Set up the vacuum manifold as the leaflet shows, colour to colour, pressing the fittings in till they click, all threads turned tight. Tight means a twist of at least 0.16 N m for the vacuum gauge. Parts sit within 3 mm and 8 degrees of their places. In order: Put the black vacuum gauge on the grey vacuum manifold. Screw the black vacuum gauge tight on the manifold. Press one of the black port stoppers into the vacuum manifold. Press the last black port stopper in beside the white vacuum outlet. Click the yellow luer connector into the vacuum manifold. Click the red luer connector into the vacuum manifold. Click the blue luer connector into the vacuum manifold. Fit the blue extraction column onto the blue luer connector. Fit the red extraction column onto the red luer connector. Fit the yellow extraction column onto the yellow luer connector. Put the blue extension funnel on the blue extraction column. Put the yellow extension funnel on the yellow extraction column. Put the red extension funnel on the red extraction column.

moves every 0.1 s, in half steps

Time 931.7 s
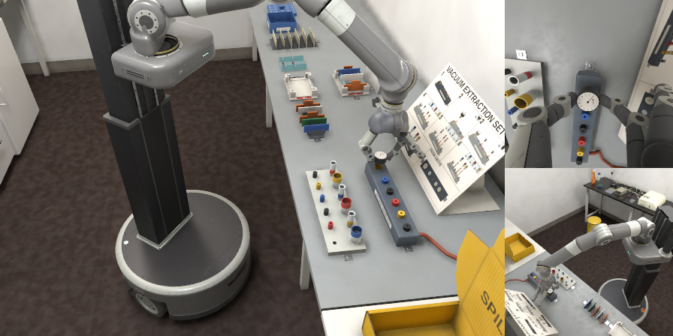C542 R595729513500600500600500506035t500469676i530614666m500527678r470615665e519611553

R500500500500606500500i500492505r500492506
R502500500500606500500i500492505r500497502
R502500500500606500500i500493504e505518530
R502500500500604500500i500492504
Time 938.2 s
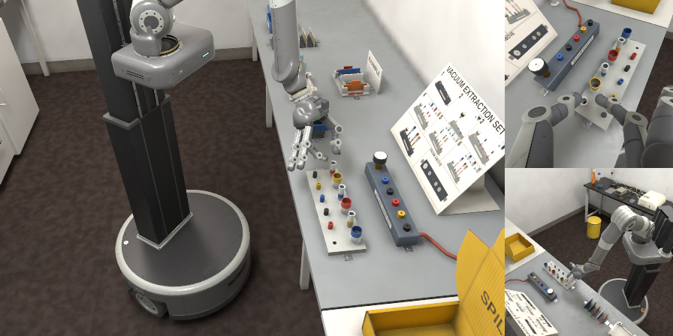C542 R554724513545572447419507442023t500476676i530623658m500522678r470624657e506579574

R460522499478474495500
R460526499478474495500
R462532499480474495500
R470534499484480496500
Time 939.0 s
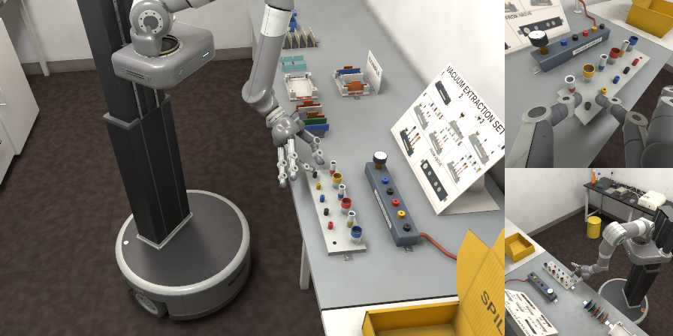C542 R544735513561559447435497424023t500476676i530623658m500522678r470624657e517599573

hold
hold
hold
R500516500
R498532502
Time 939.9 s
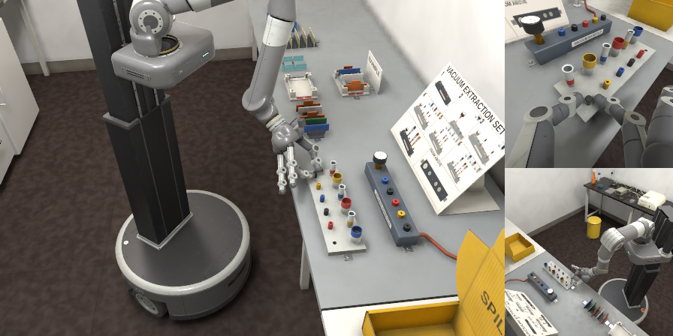C542 R544742513560559447435498424016t500479676i530623658m500518678r470624657e519607573

R500504500t500505500m500495500
Rt500505500m500495500
Rt500505500m500495500
R500498500t500503499i500501499m500494498
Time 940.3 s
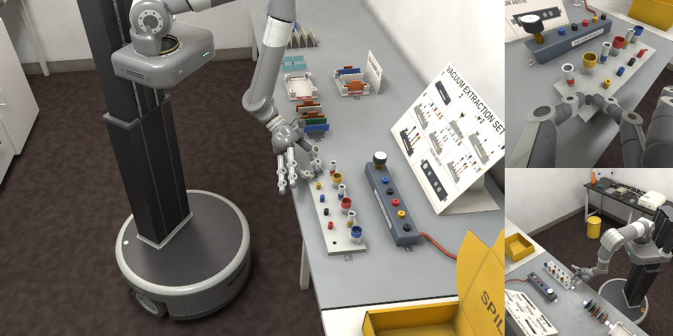C542 R544743514560559447435498424010t500482676i530623658m500516679r470624657e520607573

R500488500t500510495i500498502m500484492r500497502
R500476498t500516492i500494505m500474486r500493506
R506454496t500518491i500491507m500472485r500490508
R518436491t500518492i500491507m500472486r500492506
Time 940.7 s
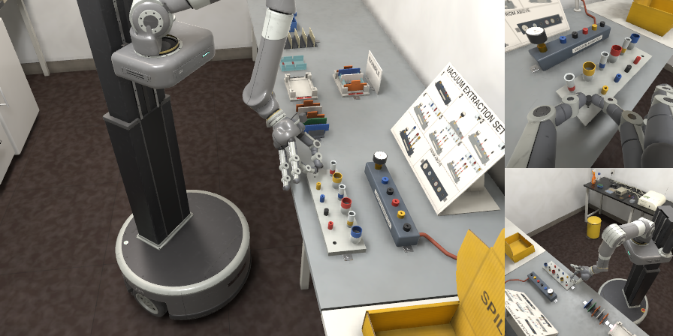C542 R545735513560559447435497424007t500484675i530614666m500514677r470614666e518601573

R539430479i500493505r500494504
R561432466i500497502r500497502e468432493
R579446456500502500500
R589462455
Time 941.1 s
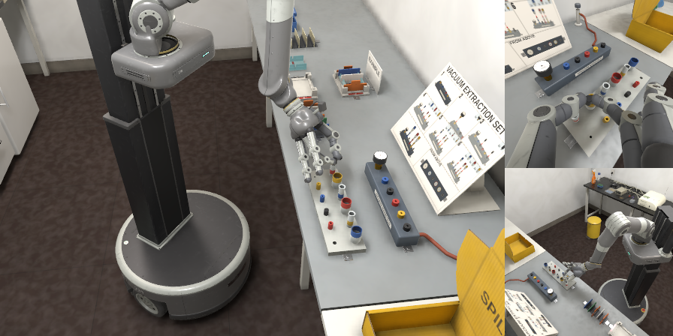C542 R559722505560559446435498424007t500484675i530606672m500514677r470606672e512587571

R591476453500502500500
R594486451500504500500e506510488
R594494449i500502499r500502498e514528490
R594502451500502500500e518536487
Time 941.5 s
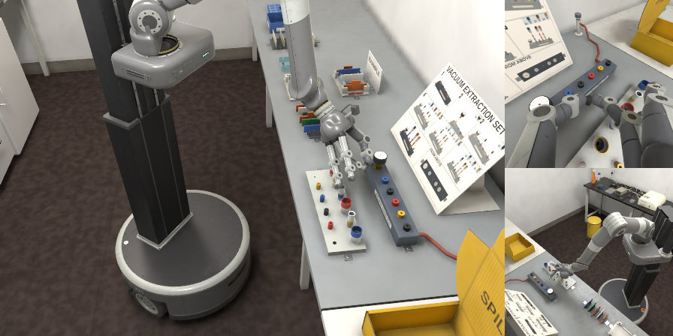C542 R580720494559559445433497426007t500484675i530606672m500514677r470604673e513589567

R587512453e522548485
R579518458500502500500
R553522474
R526520487
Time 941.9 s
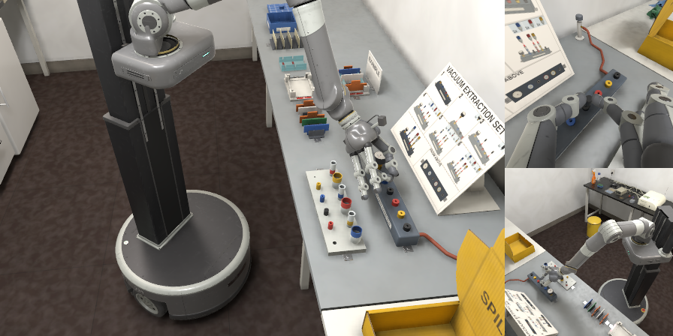C542 R595724486558560444432497427007t500484675i530608671m500514677r470602674e517599565

R508512494500500498500
R502506498
hold
hold
hold
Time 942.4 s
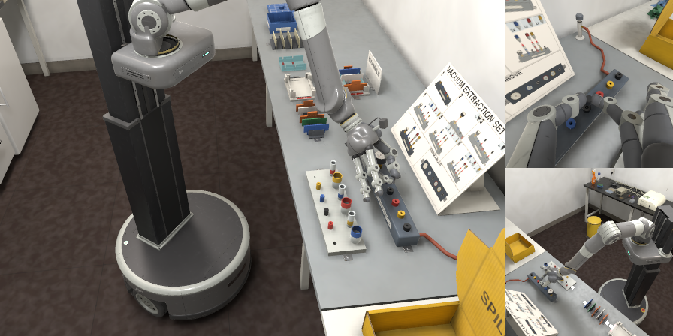C542 R596725486558559444432498427007t500484675i530608671m500514677r470602674e518602564

hold
hold
R502510500t500525488m500462478r500507496
R502522502t500527486m500459475
R500524502r500506496
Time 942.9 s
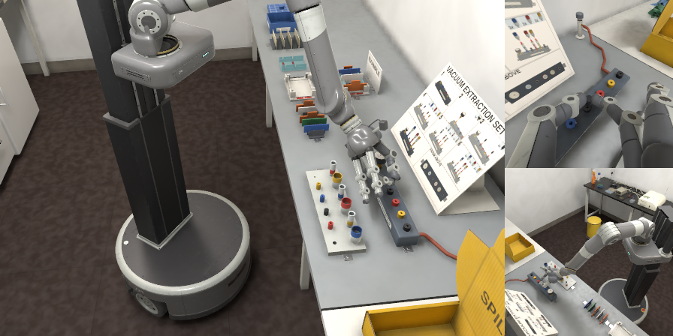C542 R596727486558559444432498427006t500484675i530608671m500514677r470604673e518604564

R500518500t500527486
R500514500m500458474
R500514500
R500516500
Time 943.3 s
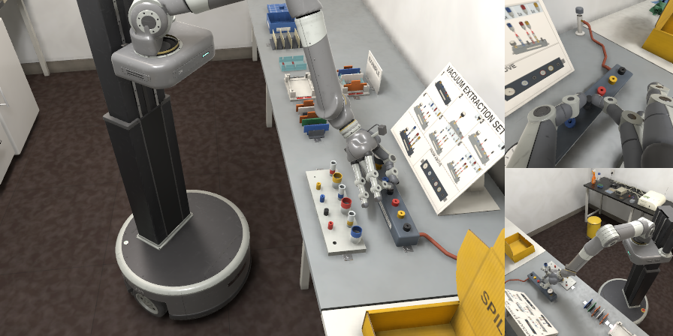C542 R596730486558559444432498427006t500484675i530608671m500514677r470604673e519607563

R500516500
R498518500
R498520502
R498528500
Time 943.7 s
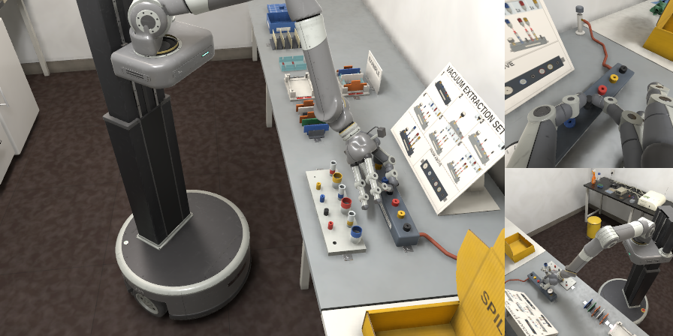C542 R596732486559558444432498427006t500484675i530608671m500514677r470603673e520609563

R498534500
hold
R496532500
hold
hold
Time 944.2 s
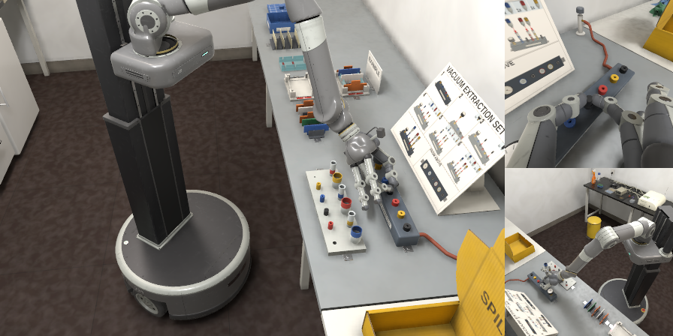C542 R596733486560557444432498426006t500485674i530608671m500514677r470603673e520610563

R498516500
R498504500
R498498500e498492506
R498494500
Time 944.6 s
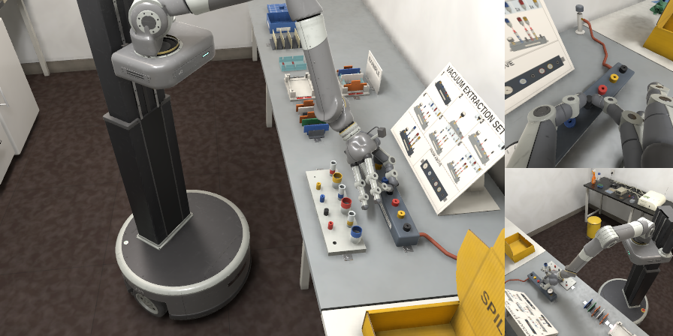C542 R596733486558559444432498427006t500484675i530608671m500514677r470603673e520608564

hold
R500494498
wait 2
R500498500t500514494m500477490r500502499
R500500500t500499500m500499500r500501500
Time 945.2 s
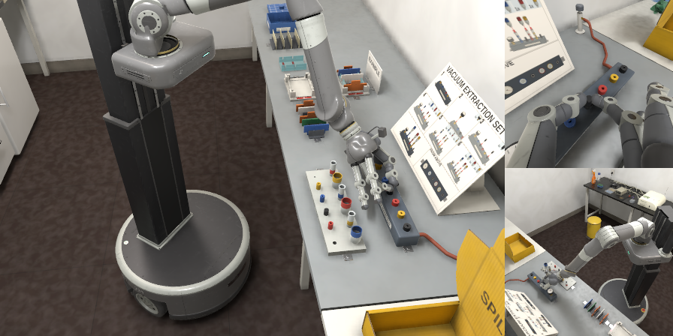C542 R596732486558559444432498427006t500484675i530608671m500514677r470603673e520608564

Rt500498500m500501500
R500502500t500498500m500502500
Rt500497499m500503499r500499501
R500500500t500495500i500505497m500505500r500506497
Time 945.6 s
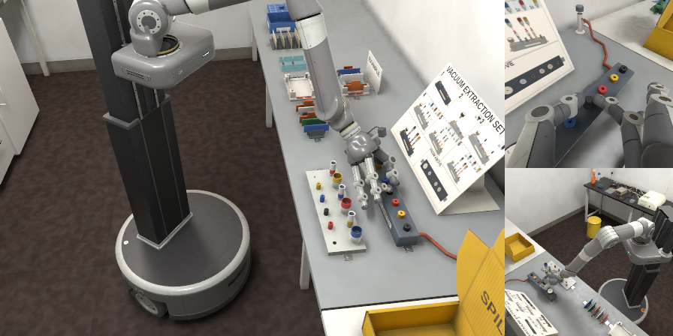C542 R596732486558559444432498427013t500481675i530608671m500517677r470604673e520608564

R498490500t500494500i500508494m500506500r500513491
R494478498t500496501i500511491m500504501r500510493
R478466495500502500500i500508494r500513490
R458460489i500508494
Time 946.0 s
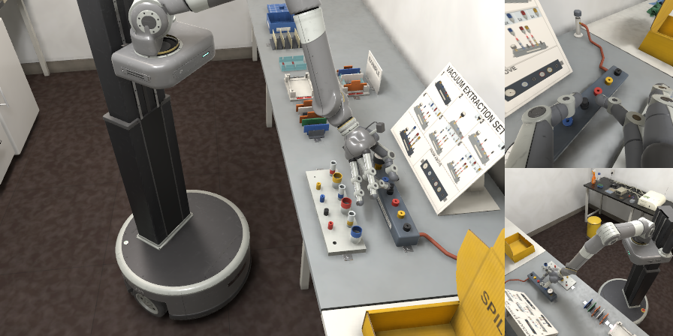C542 R593727485558559444432498427023t500476676i530614666m500522678r470615665e518603563

R431468482500504500500r500507494
R409480475498506498500i500505496r500505495
R399492471498506498500i500505495r500505496e485470474
R397504471498504498500i500505495r500508493e489482470
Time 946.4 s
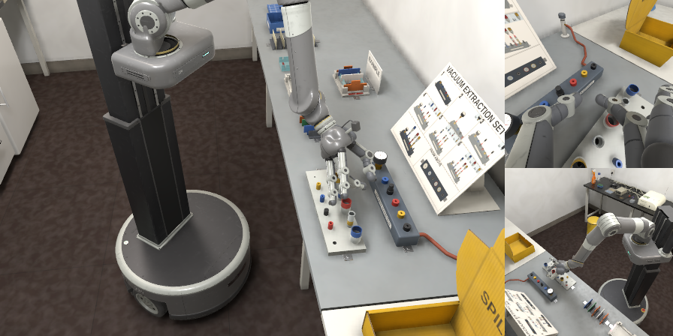C542 R573723480557558441429498430023t500476676i530620661m500522678r470619662e514594558

R397516471498506498500i500505496
R401524473r500505496
R413538477500504500500
R427548480500506500500i500505496
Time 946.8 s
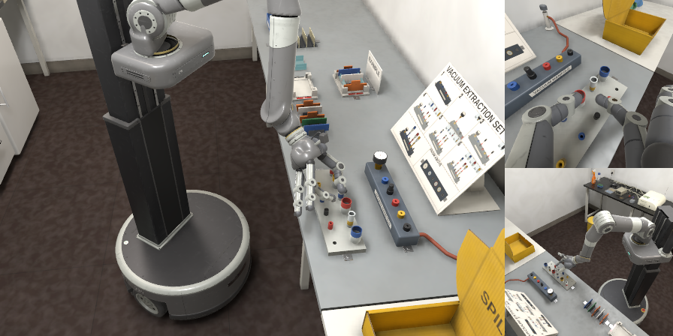C542 R552729474555557439426498432023t500476676i530622659m500522678r470625657e513595549

R454544487498504500500
R480534495i500502498e512536492
R494518500e508522502
R498506500
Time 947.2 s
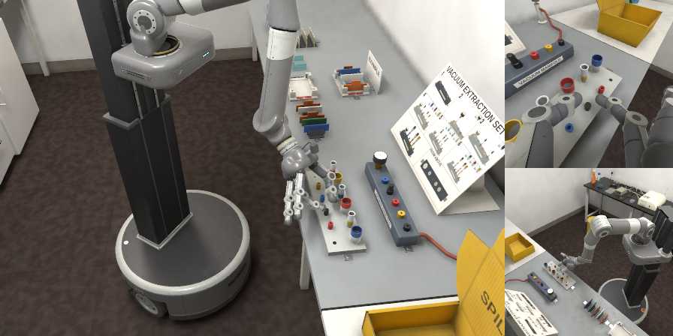C542 R548735473554556438426498433023t500476676i530625657m500522678r470625657e516603546

hold
hold
hold
R500514500
R498528502
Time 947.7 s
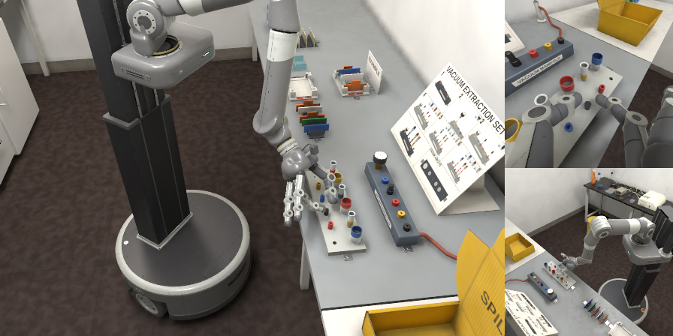C542 R548738473554557438426497433023t500476676i530625657m500522678r470625657e516604546

R498530502
R500526500500500498500t500504500m500495500
R500520500t500505500m500494500
R500512500
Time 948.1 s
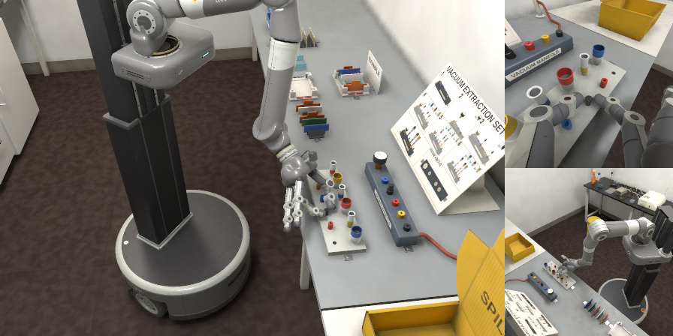C542 R548743473555556438426498433016t500479676i530625657m500518678r470625657e517609545

Rt500505500m500494500
Rt500505500m500494500
Rt500505500m500494500
R500498498t500506497i500497502m500489495r500497502
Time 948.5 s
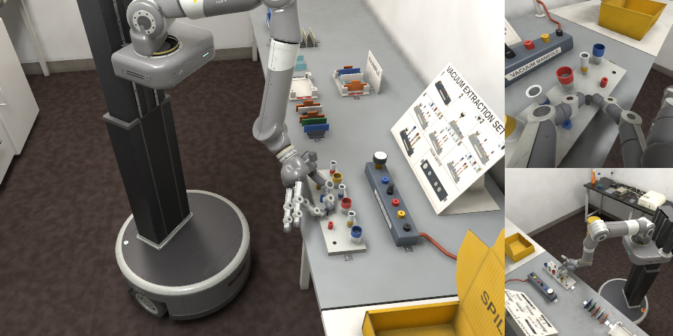C542 R548743473555556438426498433010t500482676i530625657m500515680r470625657e518610545

R500490500t500512494i500493506m500479489r500493506
R500476500t500518491i500493506m500471484r500493506
R502458500i500492506m500473486r500492506e492460512
R508442496t500519492i500492506m500473486r500492506e486446514
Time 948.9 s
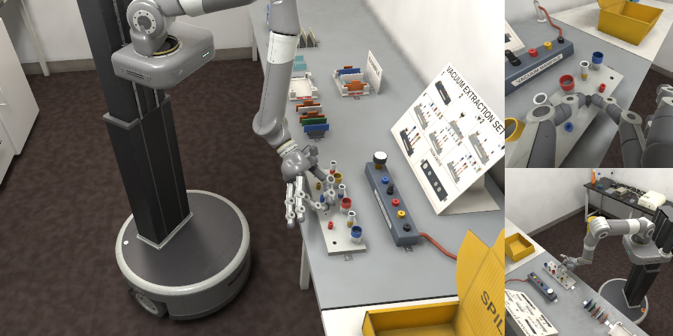C542 R548736473555556438426498433007t500483675i530616664m500513678r470616664e516605546

R534438485t500518492i500492506r500492506e484446514
R565442472i500492505r500492505e486456514
R585452463i500492505r500492505e492474512
R591464461500502500500i500492505r500492505
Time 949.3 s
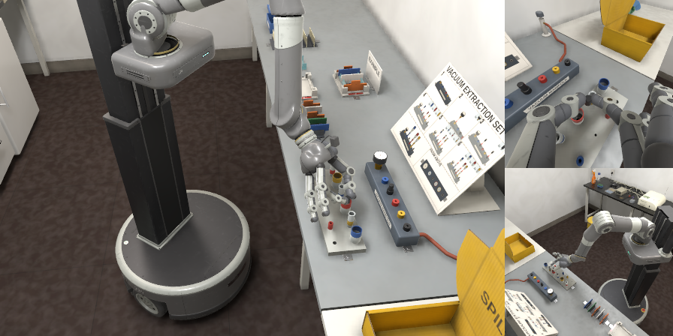C542 R563724466554556438426498433007t500483675i530607670m500513678r470607670e513596548

R593472461i500492505r500492505
R595478461i500492505r500492505
R595486459
R595494459500502500500e518546501
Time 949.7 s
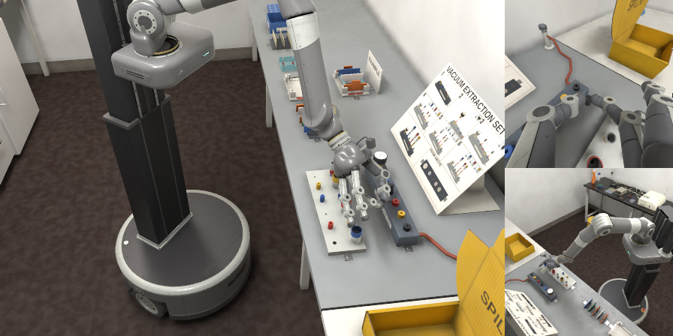C542 R584720457554556437425498434007t500483675i530599675m500513678r470599675e515599548

R589504461e520556505
R581514468e518562501
R551520480500500500500e516556498
R522520491e508534500
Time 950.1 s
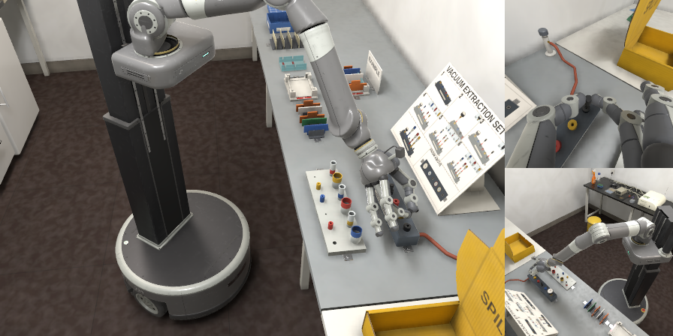C542 R599724451553557437424498435007t500483675i530598676m500513678r470598675e519612548

R506514496
R502508498
R500504498
hold
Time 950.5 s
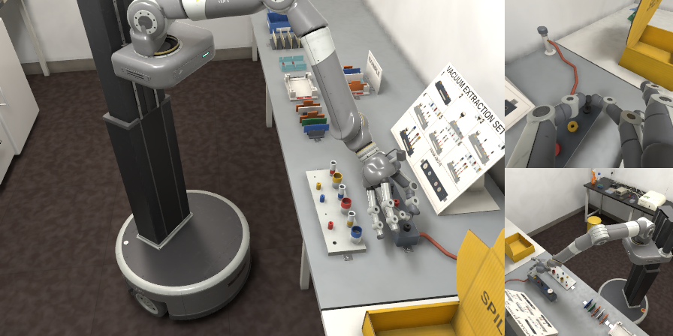C542 R599725451553556437424498435007t500483675i530598676m500513678r470598675e519615548

hold
hold
hold
R500512500t500526487i500501499m500462477r500500499
R502522502t500528486m500459475
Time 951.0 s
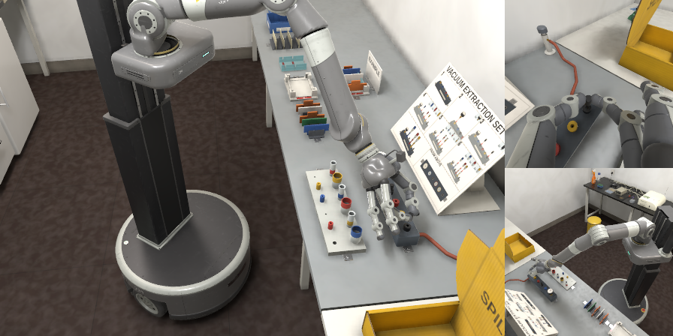C542 R599727451553556437424498435007t500483675i530598675m500513678r470598675e519615547

R502524502t500528485i500500499m500459474r500499500
R500518500i500498501r500497501
R498516500i500497501
R500514500t500527486i500497501m500458474
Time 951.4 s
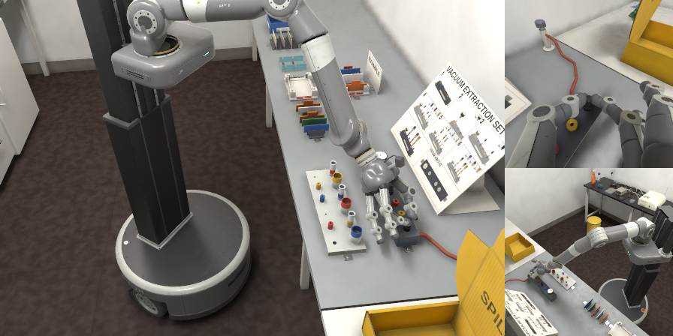C542 R600731451553556437424498435006t500484675i530596676m500513678r470595676e520619547

R500514500
R500516500
R498518500
R498520502
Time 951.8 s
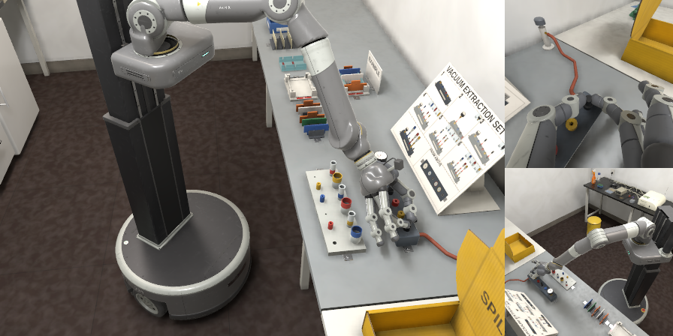C542 R600733451554556437425498434006t500484675i530595676m500513677r470595676e520622547

R498528502
R498532502
R496534502
hold
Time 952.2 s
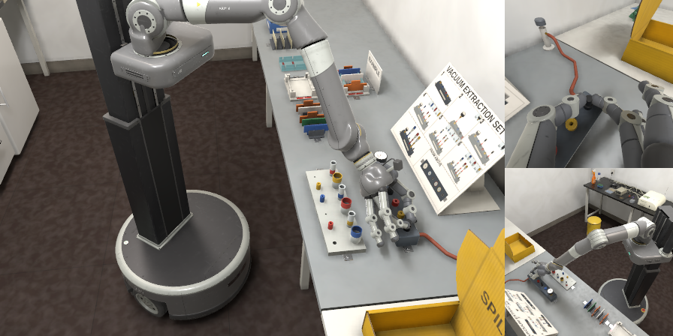C542 R600733451554555436425498434006t500484674i530595676m500513677r470595676e521623547

hold
R498518500
R498506500
R500498500
